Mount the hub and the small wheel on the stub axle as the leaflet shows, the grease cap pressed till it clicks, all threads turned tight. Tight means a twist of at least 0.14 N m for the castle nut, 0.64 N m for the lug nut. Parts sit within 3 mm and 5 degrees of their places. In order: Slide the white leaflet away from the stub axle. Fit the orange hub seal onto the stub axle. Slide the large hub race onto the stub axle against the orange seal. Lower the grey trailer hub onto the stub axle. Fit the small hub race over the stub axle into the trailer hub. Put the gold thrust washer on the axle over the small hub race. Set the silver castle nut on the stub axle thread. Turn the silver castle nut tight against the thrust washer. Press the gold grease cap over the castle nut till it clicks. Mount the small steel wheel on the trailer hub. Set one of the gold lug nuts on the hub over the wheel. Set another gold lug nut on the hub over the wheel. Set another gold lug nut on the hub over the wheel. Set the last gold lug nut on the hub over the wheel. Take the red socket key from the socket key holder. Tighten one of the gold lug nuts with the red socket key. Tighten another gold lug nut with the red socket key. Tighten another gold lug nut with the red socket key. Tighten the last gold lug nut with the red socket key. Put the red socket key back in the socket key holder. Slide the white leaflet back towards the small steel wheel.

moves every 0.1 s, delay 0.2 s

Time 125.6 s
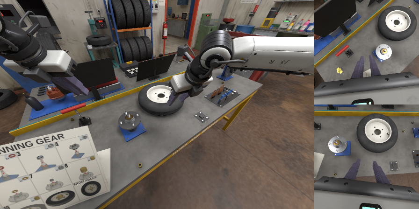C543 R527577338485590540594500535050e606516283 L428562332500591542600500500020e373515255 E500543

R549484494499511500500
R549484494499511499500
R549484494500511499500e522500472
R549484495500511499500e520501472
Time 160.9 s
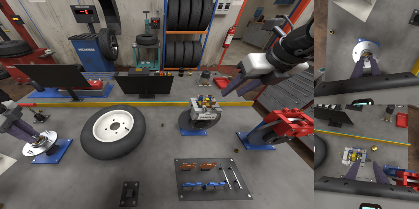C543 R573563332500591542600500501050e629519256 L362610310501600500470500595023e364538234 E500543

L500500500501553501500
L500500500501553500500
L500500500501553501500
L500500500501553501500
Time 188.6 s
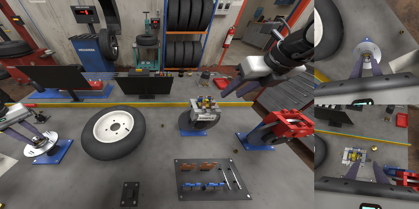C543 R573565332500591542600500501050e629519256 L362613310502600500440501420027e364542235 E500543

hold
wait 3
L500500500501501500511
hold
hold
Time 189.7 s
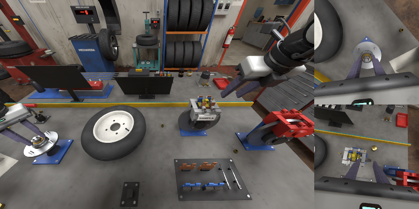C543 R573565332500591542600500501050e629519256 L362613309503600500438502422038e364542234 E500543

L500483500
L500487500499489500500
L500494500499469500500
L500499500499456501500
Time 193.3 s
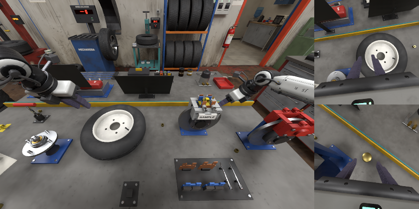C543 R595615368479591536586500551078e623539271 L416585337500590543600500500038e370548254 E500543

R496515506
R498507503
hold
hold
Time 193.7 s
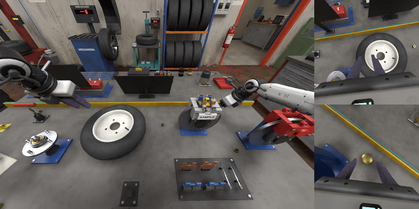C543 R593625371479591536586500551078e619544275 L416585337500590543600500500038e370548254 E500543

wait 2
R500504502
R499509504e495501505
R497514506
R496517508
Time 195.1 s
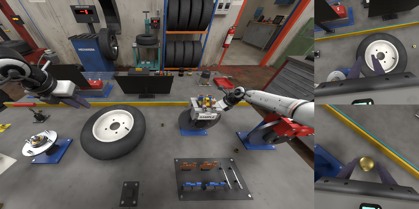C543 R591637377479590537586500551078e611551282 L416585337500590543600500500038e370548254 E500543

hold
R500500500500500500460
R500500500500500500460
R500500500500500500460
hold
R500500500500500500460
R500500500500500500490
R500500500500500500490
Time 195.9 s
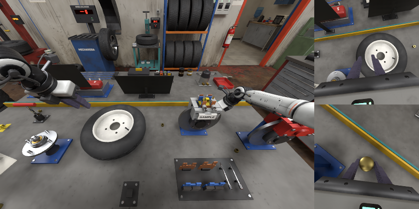C543 R591637377479590537586500551054e611551282 L416585337500590543600500500038e370548254 E500543

R500500500500500500490
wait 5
R501493499 L500494500
R502485498 L501485500
R503471495 L504472499
R502459493 L507462497
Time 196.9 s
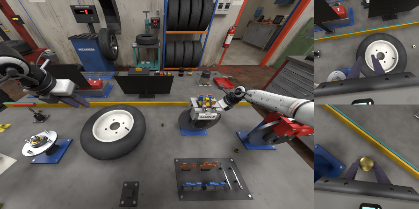C543 R591635377479590537586500551054e612550281 L416583337500590543600500500038e370547254 E500543

R501450493500503500500 L516458493
R497447494499506501500 L523458490e512485524
R496446495499506501500 L522458491e511474521
R496446495500506500500 L517460493
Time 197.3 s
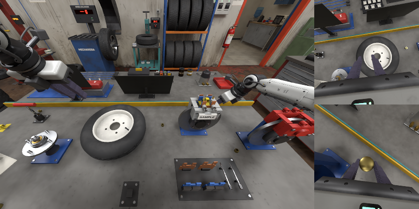C543 R592617374480590538588499548054e618542277 L421566335500590543600500500038e373544260 E500543

R495446494500507500500 L511471495e505473506
R495446495499507500500 L507483498e501476499
R494445495499507500500 L502491499
R492448492500507500500
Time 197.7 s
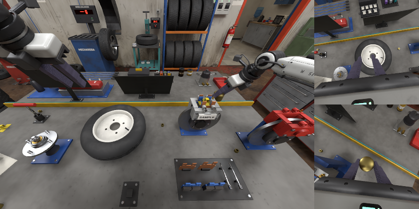C543 R590593372484590540592500538054e621531273 L428552332499590543600501500038e377533267 E500543

R486463478500507500500e506482487
R480477464500507500500e512488480
R479484456500509500500e514492477
R481483453499510501500e512493478
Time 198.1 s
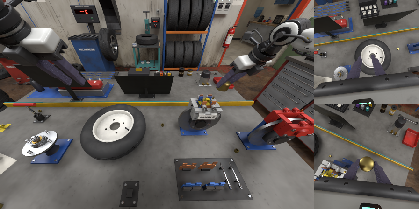C543 R583572362489590542596499527054e624521267 L428550332500591542600500500038e377530267 E500543

R484476456499510501500
R487469460499510500500
R489466465499510500500
R490468470499509500500
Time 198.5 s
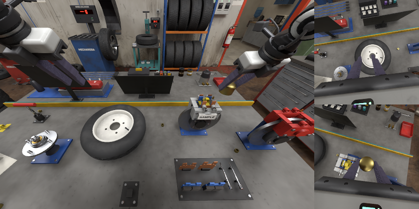C543 R576561343495590543599500511054e628518259 L428550332500591542600500500038e377530267 E500543

R493476478499506500500
R496485487499503500500
R498493494
hold
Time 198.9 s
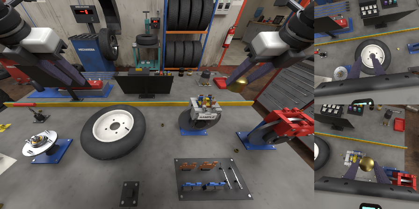C543 R573551333500590543600500501054e627514257 L428550332500590543600500500038e377530267 E500543

hold
hold
B498500502
B495500508
R500500500500501500500 B490500516
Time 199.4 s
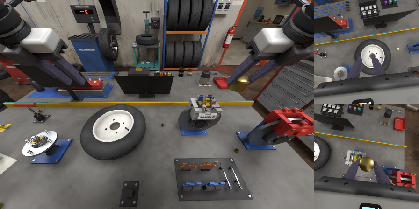C543 R573550332500590543600500501054e627513257 L428550332500591542600500500038e377530267 E500543

B484500525
R499499499500500500500 B479499533
B474499540
R499499500 L499500499 B470499548
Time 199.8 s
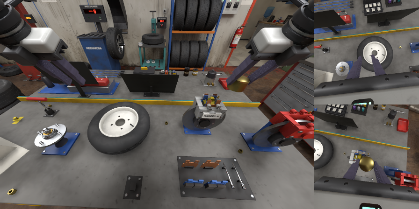C543 R573550332500591542600500500054e627513257 L428550332500591542600500500038e377530267 E500543

B465498555
B462498560
L500499499500499500500 B459498565
L500499499 B456497570
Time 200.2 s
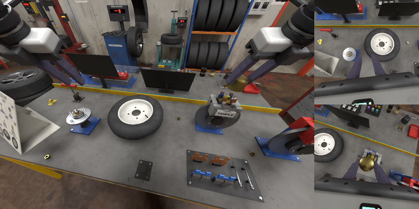C543 R573550333500591542600500501054e627513257 L428550332500591543600500500038e377530266 E500543

B453496575
B451496578
B450497579
R500500500 B449497580
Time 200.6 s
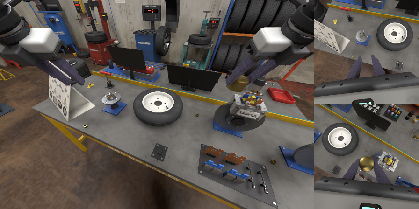C543 R573550333500591542600500501054e628513256 L428550332500591542600500501038e379530273 E500543

B449496581
B450496580
B451496578
B452496576
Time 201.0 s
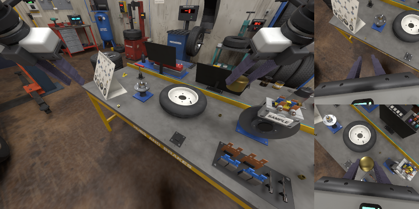C543 R573550333500591542600500501054e628513256 L428550332500590543600500501038e379530273 E500543

R500500500 B454497573
B457498568
B460498563
B464498558
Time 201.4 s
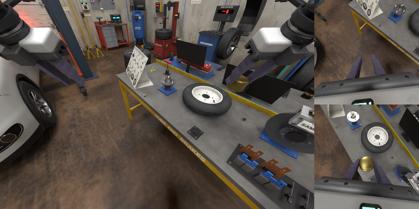C543 R573550333500591542600500501054e628513257 L428550332500590543600500501038e378530272 E500543

B468498551
R501500500 L501500501 B472499544
B477499537
R501500500 B482499530
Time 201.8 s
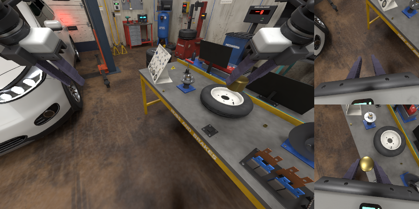C543 R573550333500591543600500501054e627513257 L428550332500590543600500501038e378530270 E500543

L501501501 B487500521
B492500512
R501500500 L501501501499501500500
B504500501
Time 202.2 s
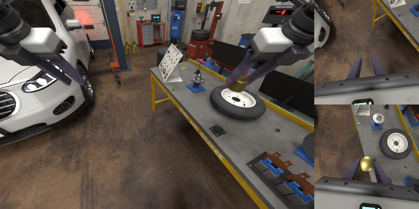C543 R573550333500590543600500501054e627513257 L428550332500590543600500501038e377530268 E500543

L501500501500500500500 B512500500
B520500500
B527500500
B535500500
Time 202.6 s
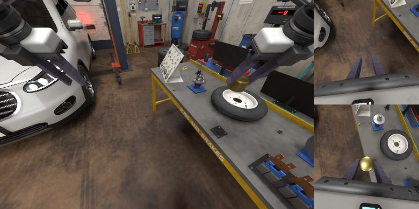C543 R573550332500590543600500501054e627513257 L428550332500591543600500500038e377530267 E500543

B541500500
B547500500
B552500500
B558500500
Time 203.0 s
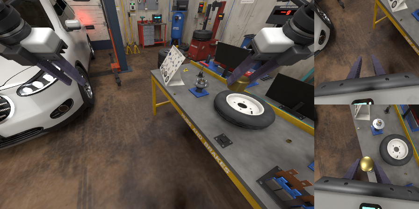C543 R573550332500590543600500501054e627513257 L428550332500591542600500500038e377530267 E500543

B562500500
B565500500
B567500500
B568500500
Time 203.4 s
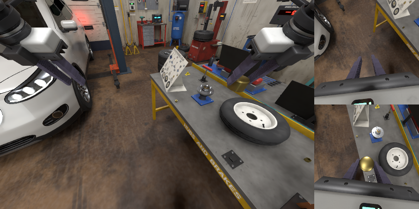C543 R573550332500590543600500501054e627513257 L428550332500591542600500500038e377530267 E500543

B569500501
B569500501
B569500500
R500500500 B567500500
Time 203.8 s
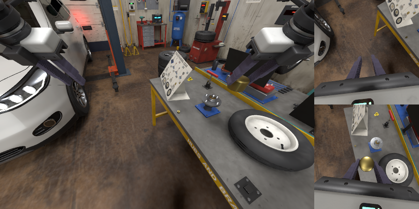C543 R573550332500590543600500501054e627513253 L428550332500591542600500500038e377530263 E500543

B563500500
B559500500
B555500500
B551500500
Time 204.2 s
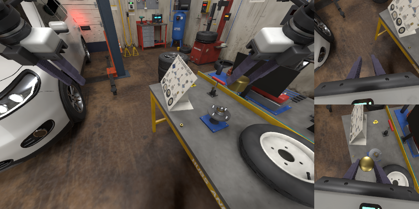C543 R573550332500591542600500501054e627513254 L428550332500591542600500500038e377530263 E500543

B545500500
B539500500
B532500500
B524500500
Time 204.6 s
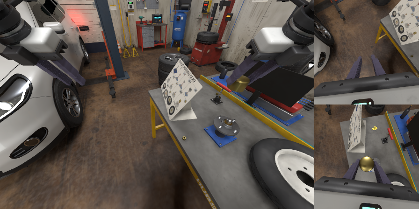C543 R573550332500591542600500501054e627513257 L428550332500591542600500500038e377530267 E500543

B516500500
B509500500
B503500499
B501500493
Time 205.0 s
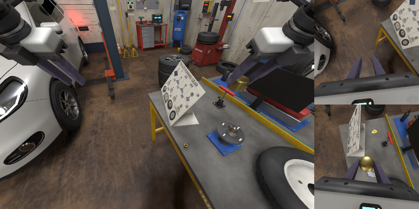C543 R573550332500591542600500501054e627513257 L428550332500591542600500500038e377530267 E500543

B503500485
B506500477
R501501501 B508500469
L501500501 B510500461
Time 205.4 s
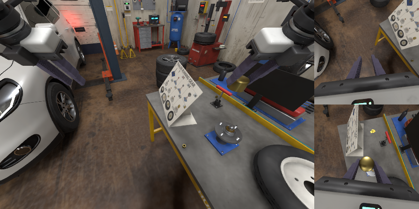C543 R573550332500590543600500501054e627513257 L428550332500591542600500500038e377530267 E500543

B511500454
R501500500 L501500501 B512499447
B514499441
B515499436
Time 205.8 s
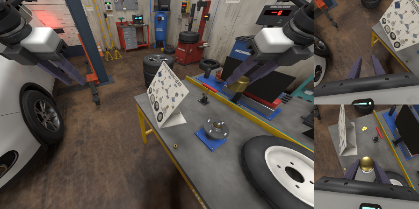C543 R573550332500590543600500501054e626513259 L428550332500591542600500500038e376530264 E500543

R501500500 B516499432
B517499427
L501500500 B518499424
B519499422
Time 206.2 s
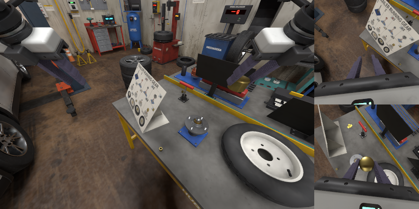C543 R574550332500590543600500501054e626514259 L428550332500591542600500500038e376530263 E500543

B519499420
B519498419
B519498419
B518499420
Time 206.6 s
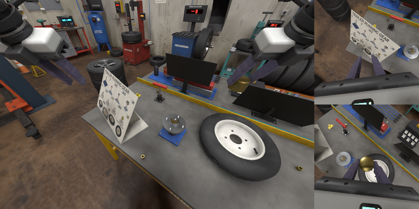C543 R574550332500590543600500501054e626514260 L429550332500591542600500500038e376530262 E500543

B518499422
B518499425
B517499428
B516499432
